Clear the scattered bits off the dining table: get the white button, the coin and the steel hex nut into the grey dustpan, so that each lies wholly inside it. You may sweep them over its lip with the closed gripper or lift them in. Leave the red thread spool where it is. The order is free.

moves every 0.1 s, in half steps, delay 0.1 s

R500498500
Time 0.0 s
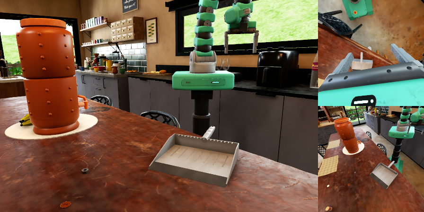C513 R587498508501600500599499487110e582395556

R500500500
R500508500e500512500
R500520500e500524500
R500530500e499534502
R499540502e500540500
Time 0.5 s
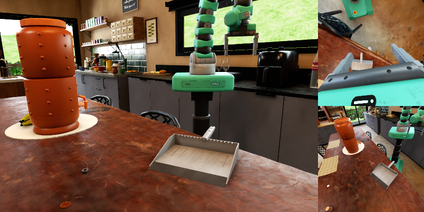C513 R587502507501600500599499487110e582399556

R501548503e502546497
R502548501e501546496
R500542500e500542500
R500538500e500540500
R500534500e500540500
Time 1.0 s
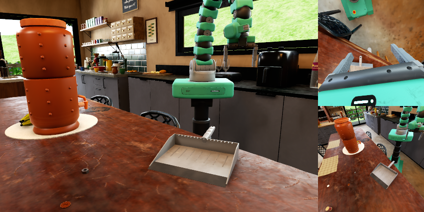C513 R587515508501600500599499487110e582411555

R500536500e499542502
R499542502e500546500
R502546501e501546498
R500540500e500542500
R500538500e500540500
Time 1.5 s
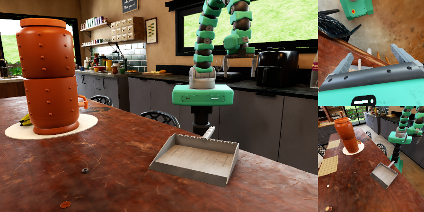C513 R587526508501600500599499487110e582422555

R499536502e500540500
R502536501e500540500
R500536500e499540502
R500538500e500542500
R499542502e500544500
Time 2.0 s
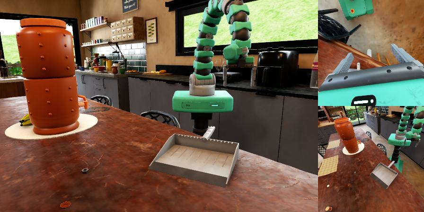C513 R587537507501600500599499487110e582433555

R501542503e500544500
R500540500e500542500
R500534500e499538502
R500524500e499534504
R502512501e499522504
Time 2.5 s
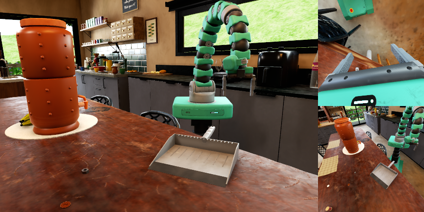C513 R587547508501600500599499487110e582444556

Re501508503
R499498502
hold
hold
hold
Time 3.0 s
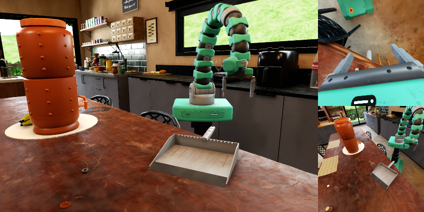C513 R587548508501600500599499487110e581445556

R487502484491498503460
R472506466481496504460
R459510453471494504460
R453512449466492504460
R451512447464490502480
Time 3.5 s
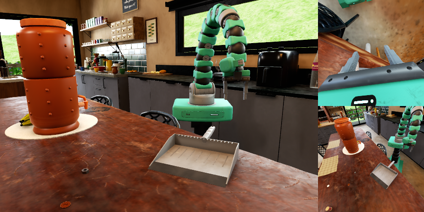C513 R579550498498598482600500491066e578446557

R451510445463492501500
R451510445462494503500
R451512445462494503500
R450510442462498503500
R449510443463502501500
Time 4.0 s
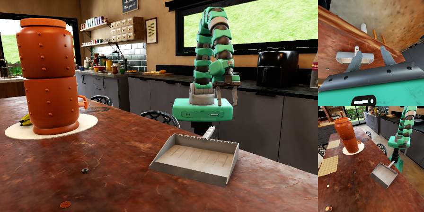C513 R566553483499587451600500497054e568450556

R451508445463506501500
R452508446464512502500
R456508451466518504500
R457508456468522505500
R461506461472524505500
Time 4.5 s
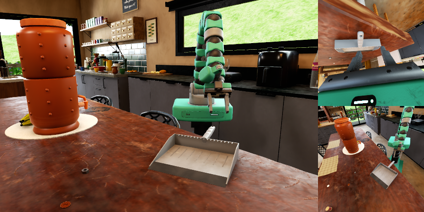C513 R553556470489569428599500485054e566459549

R466506465475528505500
R468504466477530506500
R468506469478530507500
R470518470480528508500
R475532476482524509500
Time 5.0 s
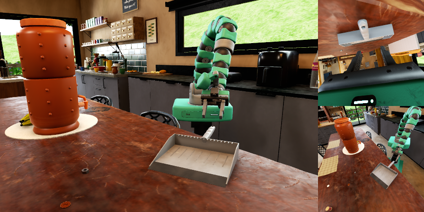C513 R544559460467553422592500461054e585473540

R484540484488516507500
R493536493493508503500
R497520501497504501500
R501508503
hold
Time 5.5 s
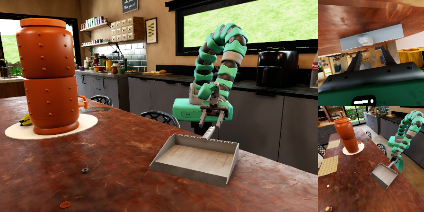C513 R542566458459547422589500454054e591484534

R500498500
hold
hold
hold
R499496502
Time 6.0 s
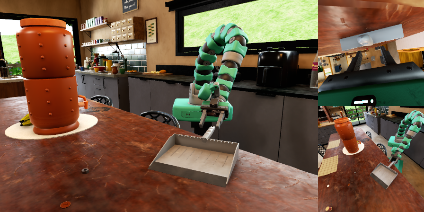C513 R542566458459547422589500454054e591484534

hold
hold
hold
R501514503
R499532502
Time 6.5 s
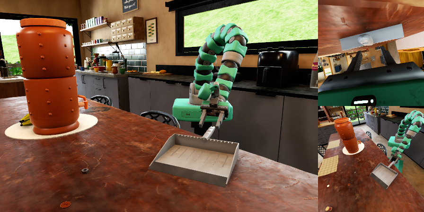C513 R542567459459547422589500454054e591485534

R492540490
R487534479
R485520475
R487506479
R491498489
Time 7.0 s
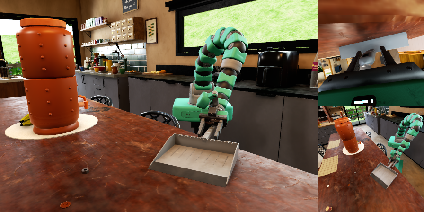C513 R539575454459547422589500453054e588492527

hold
R500496500
R502496501500500500460
R500496500500500500460
R500496500499500502460
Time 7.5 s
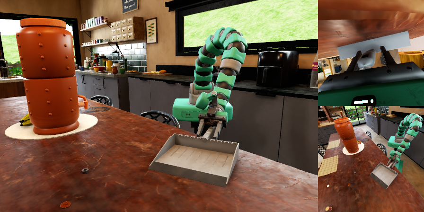C513 R538575453459547422589500454040e587492527

R500498500499500502460
R501498503500500500500
hold
hold
R500498500
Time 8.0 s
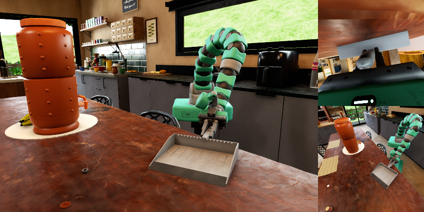C513 R538575453459547422589500454022e588492527

hold
hold
R496470499
R486442495
R461426486497502501500
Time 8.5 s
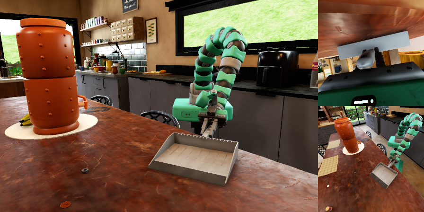C513 R537569453459548423589500453022e586487529

R438436474496504502500
R414454466494504501500
R403478465496504502500
R398494462496506502500
R401494461496506502500
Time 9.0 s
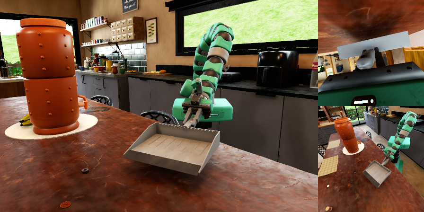C513 R515561444456549424587500450022e567482524

R398496465496506502500
R399496463496506502500
R399500463
R399494460496502502500
R399496463
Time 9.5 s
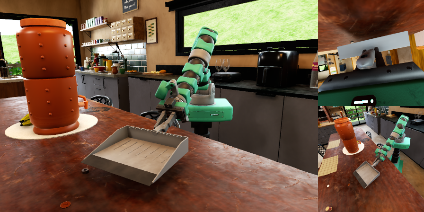C513 R488561433453549426585501447022e543486517

R401496464494502501500
R399494463494502501500
R399498463
R402496460
R403492458493498503500
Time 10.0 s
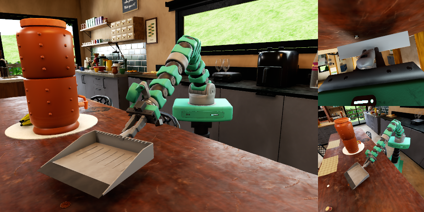C513 R462561423453549426584500446022e518494514

R418496464496496502500
R434494472496496502500
R444492472496496502500
R442500475496496502500
R434502469496494502500
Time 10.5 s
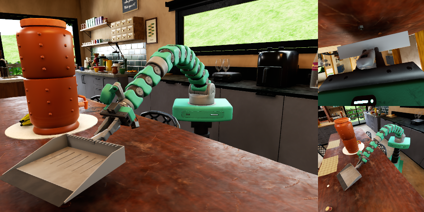C513 R443561415457548424587500450022e500502512

R432506468496492502500e447570486
R440528471496492502500
R451550476495492504500
R470558484496494502500
R488550492497496501518
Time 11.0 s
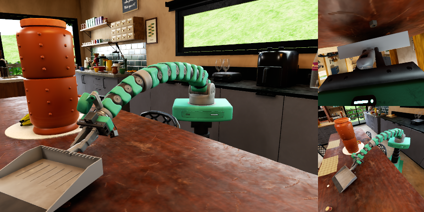C513 R429571409463548421591500457022e487523509

R498526496
hold
hold
R501500503
hold
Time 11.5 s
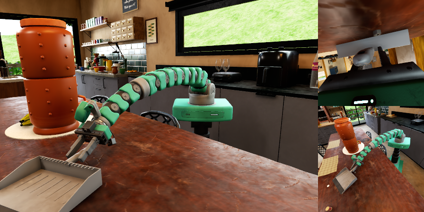C513 R428574409463547420591500458040e486527509

hold
hold
R510494517499498502500
R520492535e495452535
R518490548e496454541
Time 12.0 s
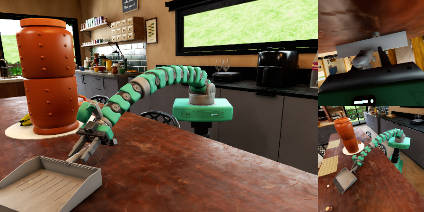C513 R430574412463546419591500459040e485522513

R520496542e499472540
R517500546e502482543
R521498543e505488542
R517496543
R514498536
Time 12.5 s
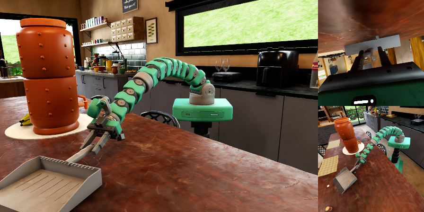C513 R435574424462547420591501458040e487517524

R510500521
hold
hold
R500496500501498498496
hold
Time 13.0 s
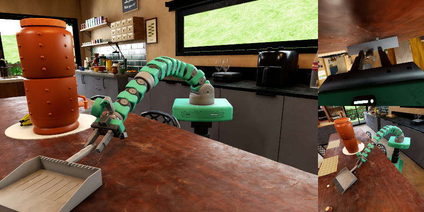C513 R436574426463547420591500459040e487517527

hold
R501496503500500500496
hold
R499496502500500500496
R500498500
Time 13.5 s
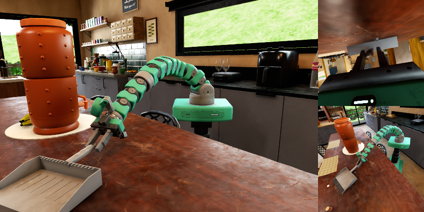C513 R436574426464548420591500459028e487516527

R500498500499500502496
hold
R501496503498500499496
R502496501
R502496501500500500496
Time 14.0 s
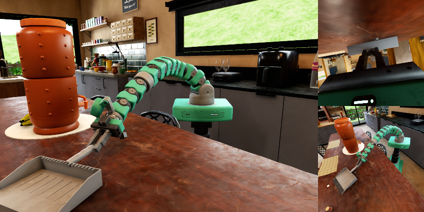C513 R436574426464547419591500459022e486517527

hold
hold
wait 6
R499504494
R495512487
R489510478
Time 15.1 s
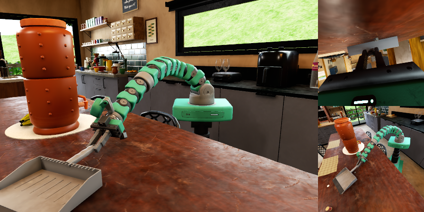C513 R436575425464547419591500459022e486518526

R485502473
R484498467
R485496465
R486496464
R488496465
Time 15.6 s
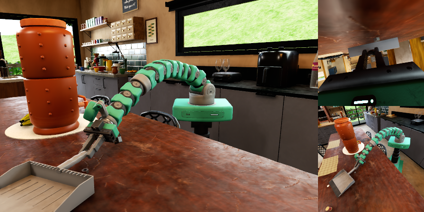C513 R432576416465547419591500460022e484520516

R485498465
R484498467
R484498470
R485490473
R489482478495502504500
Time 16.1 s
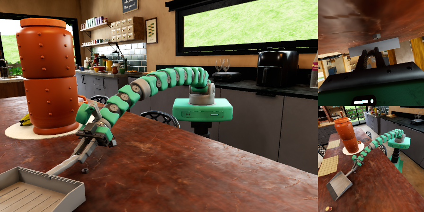C513 R428576408465548419592500460022e487531508

R491464482488502507500
R496452485484500506500
R496446488481498506500
R496446488481500506500e484484513
R494450491483500508500e482492516
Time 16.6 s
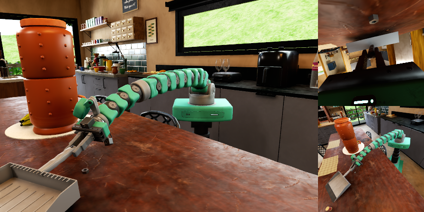C513 R427566404461535415591500459022e486530508

R493448488483498508500
R496452488481498506500
R495454487480500508500
R493456488480500508500
R493462488483500508500
